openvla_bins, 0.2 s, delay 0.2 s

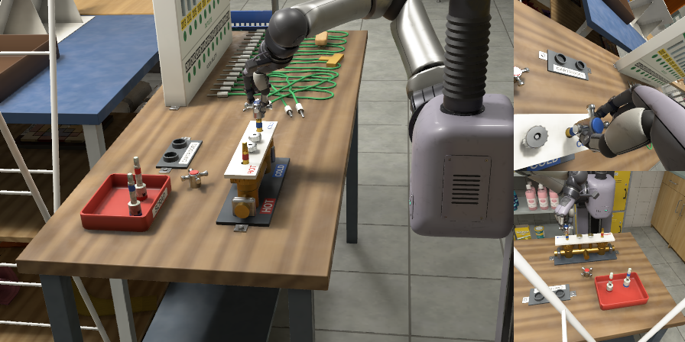R 2 -131 1488, 6 89 44, -56 -34 76, 10, tips 13 24 104, 13 55 105, 5 38 53, -8 35 47. Base. Camera 1495, -6 -89 -44

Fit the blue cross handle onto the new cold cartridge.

128 128 128 128 128 128 0 128 128 128 128 128 128 128 128 128 128 128 128 128 128 128
